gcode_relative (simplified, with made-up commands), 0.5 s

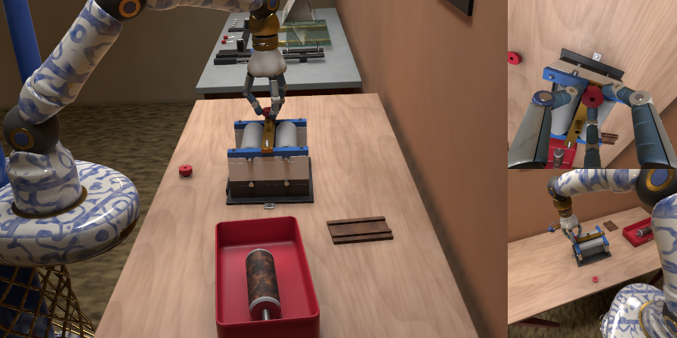R 437 368 150, 1 0 -100, 98 18 1, 32, tips 0 -24 147, 21 12 147, -21 12 147. Base. Camera 934 -811 627, -38 81 -44, 92 39 -6

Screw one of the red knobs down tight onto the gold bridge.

G91 G1 X-0.5 Y0.0 Z-0.1 A0.0 B0.1 C-17.7 S11.5
M100 (thumb) 0.0 25.5 -15.0
M100 (index) -31.0 -17.4 -21.6
M100 (middle) 30.4 -18.0 -22.1
